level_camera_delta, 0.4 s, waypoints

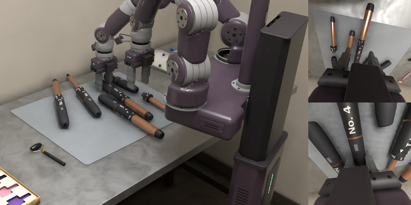R -129 946 1796, 1 100 -1, -76 0 -65, 34. L 4 805 1572, 0 100 0, -70 0 -71, 56. Base. Camera 1814, 4 49 87, 100 -7 0

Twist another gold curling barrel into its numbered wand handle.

R501502500501500500522 L500500499500500500500 B500500500
